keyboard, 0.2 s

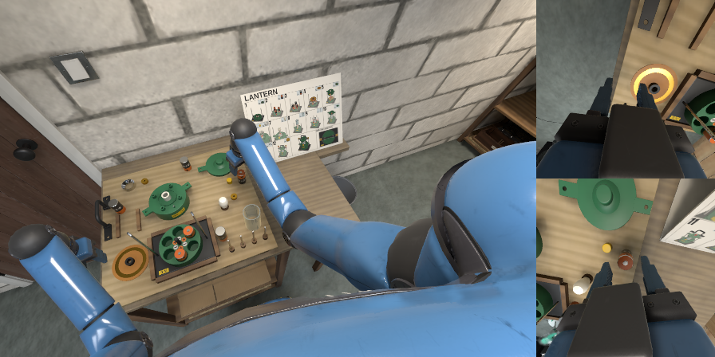R -103 706 526, -14 98 15, 74 0 68, 53. L -521 723 187, -7 100 6, 89 3 45, 45. Base. Camera 815, 0 83 56, 100 0 0

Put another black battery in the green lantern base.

R> a1 f12 s1
